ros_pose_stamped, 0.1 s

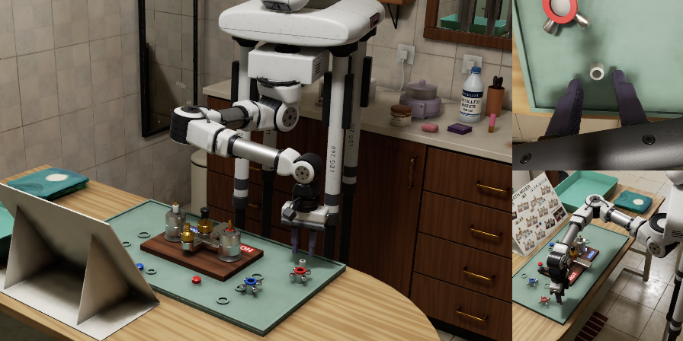R 639 214 60, 0 0 -100, 3 -100 0, 32. Base. Camera 2271 661 935, -88 -31 -36, -35 94 3
pose: {position: {x: 0.6387, y: 0.2143, z: 0.0601}, orientation: {x: -1.000, y: -0.014, z: 0.001, w: 0.002}}
gripper: {position: 0.0317}
base: {forward: 0.0000, left: 0.0000, turn_left: 0.000}

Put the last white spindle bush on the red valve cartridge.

pose: {position: {x: 0.6405, y: 0.2151, z: 0.0451}, orientation: {x: -1.000, y: -0.014, z: 0.002, w: 0.002}}
